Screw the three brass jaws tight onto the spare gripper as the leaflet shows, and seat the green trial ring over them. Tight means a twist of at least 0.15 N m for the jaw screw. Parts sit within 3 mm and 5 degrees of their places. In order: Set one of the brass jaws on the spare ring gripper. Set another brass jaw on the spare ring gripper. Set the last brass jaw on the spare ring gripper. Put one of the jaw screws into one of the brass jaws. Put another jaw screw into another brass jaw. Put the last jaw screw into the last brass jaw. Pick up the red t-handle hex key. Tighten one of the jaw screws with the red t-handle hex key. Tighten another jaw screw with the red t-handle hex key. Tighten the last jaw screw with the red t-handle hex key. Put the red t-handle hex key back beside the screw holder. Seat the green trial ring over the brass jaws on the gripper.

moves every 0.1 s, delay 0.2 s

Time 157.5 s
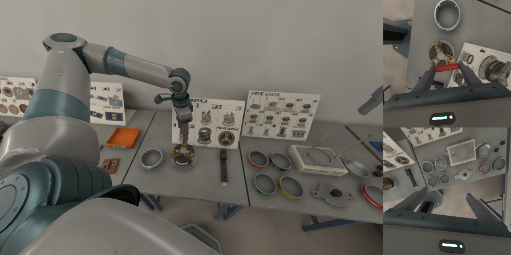C547 R631555307500600500587500451128e648503224 L491618354500600500460500592074e408532358

L500496499500436500500
L500498499500430500500
L500499499500428500500e504496501
L500499499500427500500
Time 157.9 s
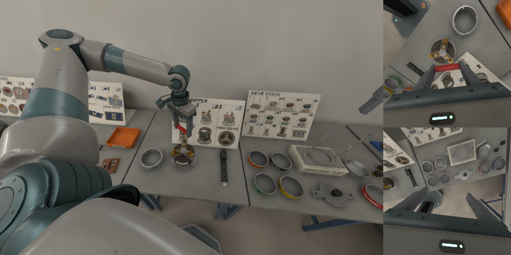C547 R631555307500600500587500451128e648503224 L491617354500600500416500554074e408530358

L500499499500427500500
L500499499500427500500e504496501
L500499499500428500500
L500499499500428500500e503493500
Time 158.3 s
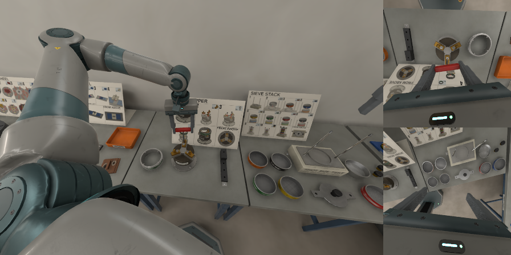C547 R631555307500600500587500451128e648503224 L491617354500600500403500475074e408530357

L500499499500428500500
L500499500500427500500
L499499500500427500500e503496500
L499499499500427500500
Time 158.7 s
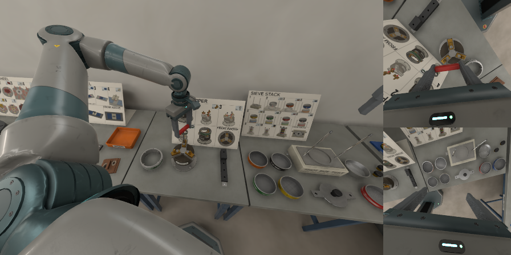C547 R631555307500600500587500451128e648503224 L491617354500600500452500412074e409528357

L499499499500427500500
L499499499500427500500e502495500
L499499499500428500500
L499499499500428499500
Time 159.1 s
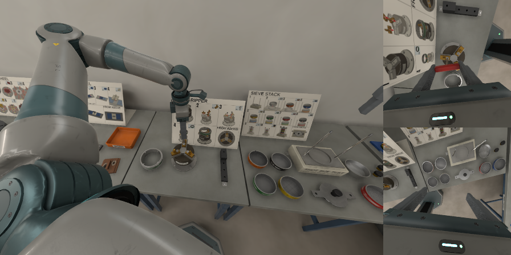C547 R631555307500600500587500451128e648503224 L491617354500600500531500405074e409527357

L500499499500428499500e502496500
L499499499500427499500
L499499499500427500500
L499499499500427500500e504495500
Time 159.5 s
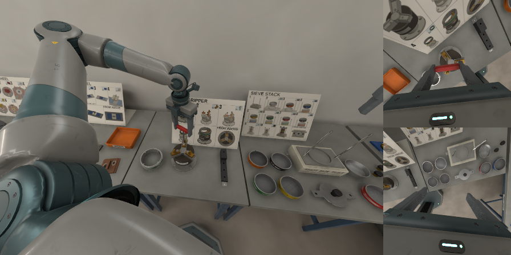C547 R630555307500600500587500451128e648503224 L491617354500600500591500458074e409525357

L499499499500427500500
L499499499500427500500
L500499498500428499500e503494499
L500500498500431499500
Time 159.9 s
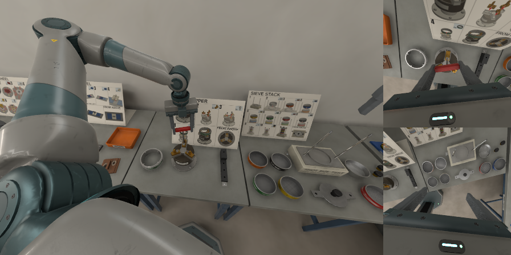C547 R631555307500600500587500451128e648503224 L491617354500600500593500538074e410524356

L500503498500450499500
L499506499500476500500
L499506499500512500500
L500504500500542500500e503505503
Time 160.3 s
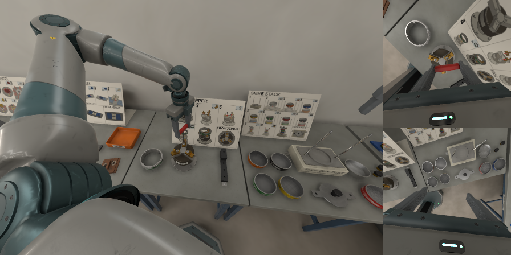C547 R631555307500600500587500451128e648503224 L491618354500600500555500584074e410523356

L500502500500561500500e502504502
L500501499501569500500
L500501499501572500500
L500501499501573500500e501505502
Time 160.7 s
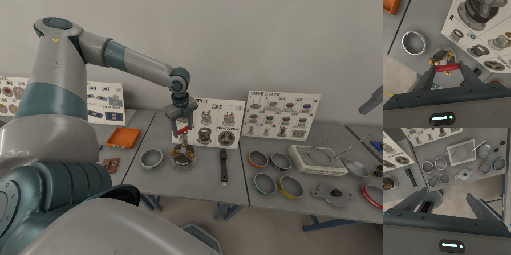C547 R631555307500600500587500451128e648503225 L491619354500600500590500544074e410524357

L500501500500573500500
L500501500500573500500
L500501500500573500500e503505502
L500501499501573500500
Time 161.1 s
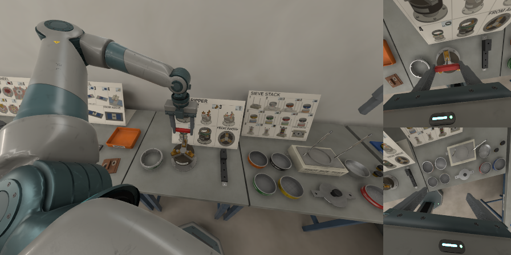C547 R631555307500600500587500451128e648503225 L491619354500600500593500464074e410526357

L500501499501573500500e502502501
L500501499501573500500
L500501499500573500500
L500501499500573500500e502505502
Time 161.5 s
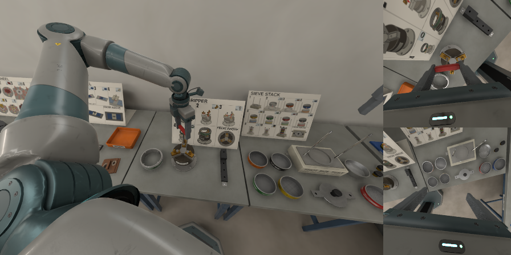C547 R631555307500600500587500451128e648503225 L491619354500600500528500404074e410527358

L500501499500573500500
L500501499501573499500e502503501
L500501499501573499500
L500501499501573499500
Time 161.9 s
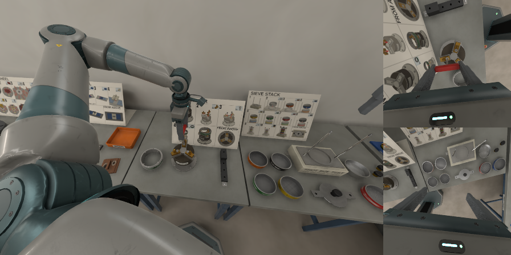C547 R631555307500600500587500451128e648503225 L491620354499600500449500414074e410528358

L500501499500573500500e500504501
L500501499500573500500
L499501499500574500500e501504501
L499501499500574499500
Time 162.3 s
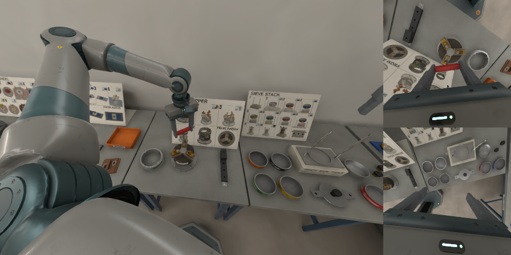C547 R631555307500600500587500451128e648503225 L491619354499600500405499469074e410529358

L499501499500573499500e498503500
L499501499500573499500
L499501499501573499500
L499501499501570500500e501504501
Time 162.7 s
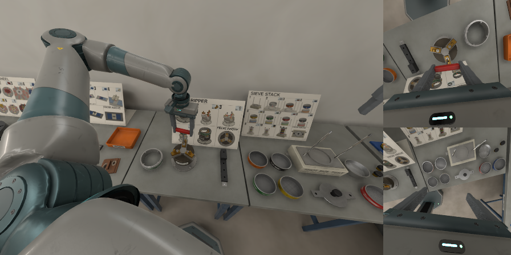C547 R631555307500600500587500451128e648503225 L491619354500600500412500548074e409530358

L499501499500551500500
hold
hold
hold
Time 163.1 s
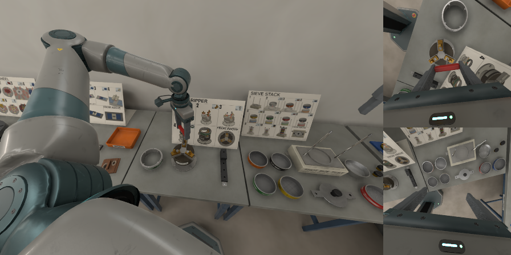C547 R631555307500600500587500451128e648503225 L491619354500600500458500591074e409531358

hold
hold
L500497499501496499500
L500492499501492499500
L500489499501490499500
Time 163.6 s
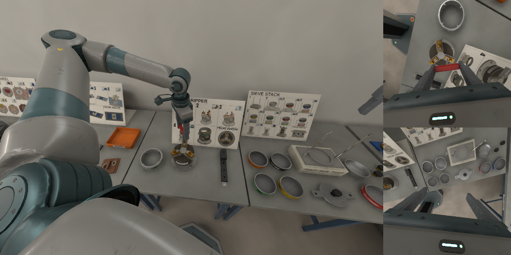C547 R631555307500600500587500451128e648503224 L491619354500600500459500591074e408531358

L500484499500488500500
L501482499500480500500
L504478499500468500500e506487499
L511475499500454500500e513480500
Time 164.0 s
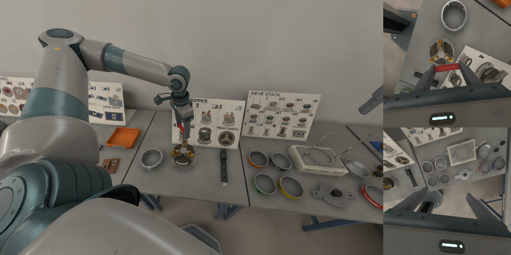C547 R631555307500600500587500451128e648503224 L491616354500600500449500586074e408529357

L520474499500444500500e523477503
L529481498500437500500e533479507
L536490498500434500500e541481509
L540500498500432500500e546484510
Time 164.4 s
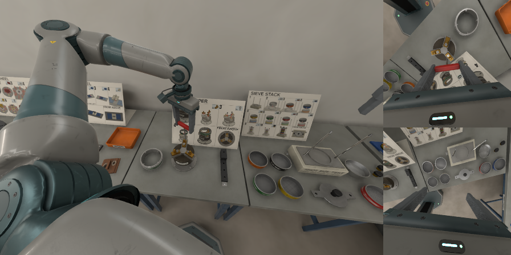C547 R631555307500600500587500451128e648503224 L496608354500600500409500542074e413523358

L540506498500432499500e548487509
L540510498500432499500e547491509
L538513498500432499500e547494508
L537516498500431499500e547496507
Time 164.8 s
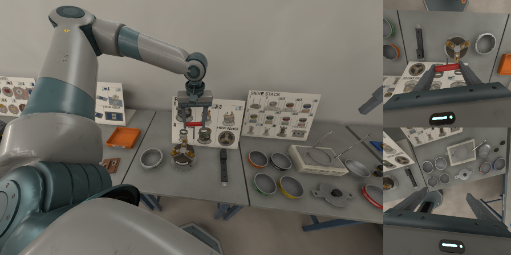C547 R630555307500600500587500451128e647503224 L507608353499600500403499476074e428517360

L537518499500431499500e546499506
L537519499501431499500e547499504
L536520499500431499500e546501503
L535521499500431499500e547501501
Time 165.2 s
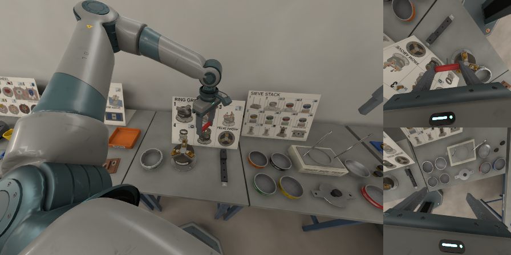C547 R630555307500600500587500451128e648503224 L520614353500600500447500415074e443516362

L534522498500431499500e546502500
L534523498500431500500e547504499
L533523498500432499500e546506498
L533523499500432499500e539518502
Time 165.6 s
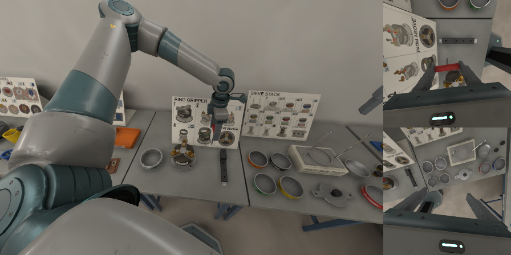C547 R630555307500600500587500451128e647503224 L533622353500600500531500405074e458516362

L531523499501434499500e536522502
L527523499500440499500e530522502
L523520500501448499500e529515499
L516515499500461499500e522510498
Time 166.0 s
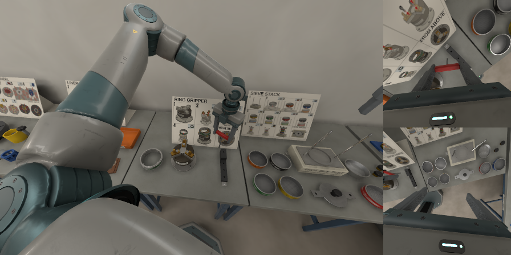C547 R630555307500600500587500451128e647503224 L542629353499600500583501444074e470521362

L509510499500474499500
L504505499500485499500
hold
hold
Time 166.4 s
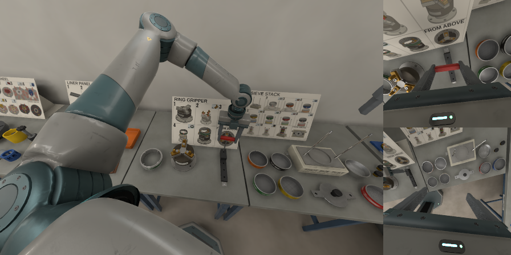C547 R630555307500600500587500451128e647503224 L548634353500600500599500484074e475523362

hold
hold
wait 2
L498499500
L497499500
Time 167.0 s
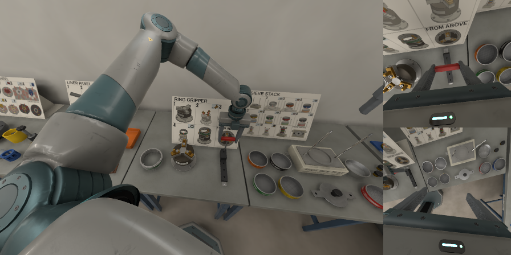C547 R630555307500600500587500451128e647503224 L548635353500600500599500488074e475523362

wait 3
L499499499
hold
hold
L499502499
L499506499
L499511499
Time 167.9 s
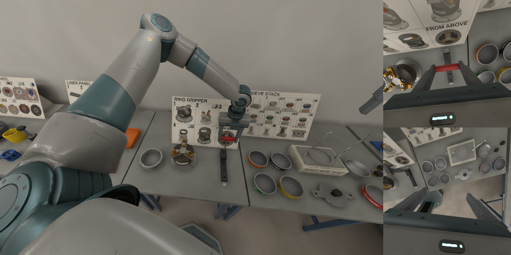C547 R630555307500600500587500451128e647503224 L548635353500600500599500488074e475523362

L499513499e503517504
L498510499e501515504
Le501511503
hold
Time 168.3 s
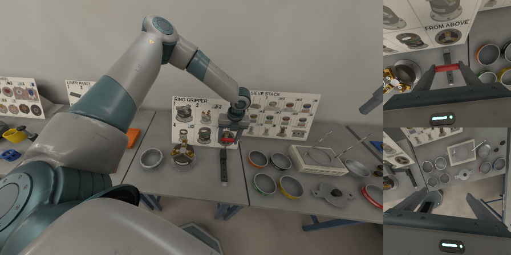C547 R630555307500600500587500451128e647503224 L548639353500600500599500488074e476526363

L499499499500500500500
L499499499
hold
L499505500
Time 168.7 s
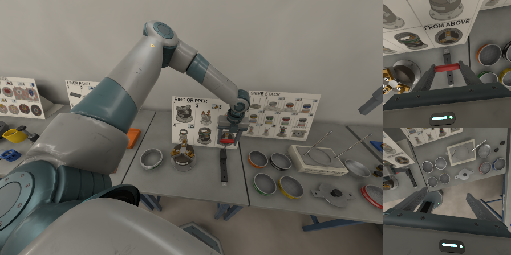C547 R630555307500600500587500451128e647503224 L548639353500600500599500488074e476527363

L499515500
L498522500
L498522499e503522504
L499516499500500500521e503519503
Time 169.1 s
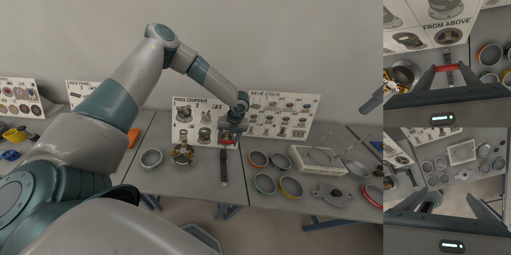C547 R630555307500600500587500451128e647503224 L548644353500600500599500488074e476530363

Le502513502
hold
hold
L498497500
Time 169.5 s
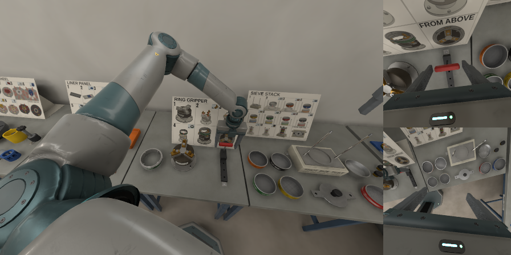C547 R630555307500600500587500451128e647503224 L548647353500600500599500488095e477534364

L498492500
L498481500
L499468499
L496456499500500500533
